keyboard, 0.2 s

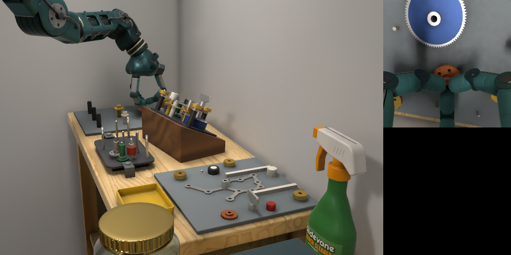R -136 341 1203, 0 100 0, -99 0 -13, 6, tips 0 -11 136, 10 6 136, -11 6 136. Base. Camera 379, 0 32 95, 100 -1 0

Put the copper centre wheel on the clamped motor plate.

> r15 s5 x6
